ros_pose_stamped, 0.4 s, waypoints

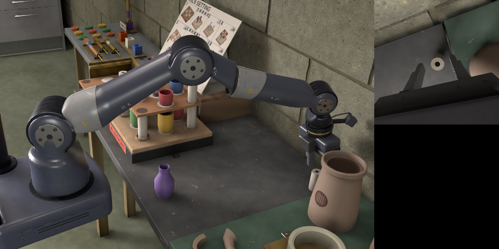R 676 -313 73, 19 -3 -98, -14 -99 0, 55. Base. Camera -187 -949 760, 48 72 -49, 84 -54 3
pose: {position: {x: 0.6757, y: -0.3135, z: 0.0730}, orientation: {x: 0.993, y: -0.072, z: 0.098, w: 0.007}}
gripper: {position: 0.0549}
base: {forward: 0.0000, left: 0.0000, turn_left: 0.000}

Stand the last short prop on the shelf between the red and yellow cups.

pose: {position: {x: 0.6755, y: -0.3140, z: 0.0379}, orientation: {x: 0.993, y: -0.072, z: 0.098, w: 0.005}}
gripper: {position: 0.0239}
base: {forward: 0.0000, left: 0.0001, turn_left: 0.000}
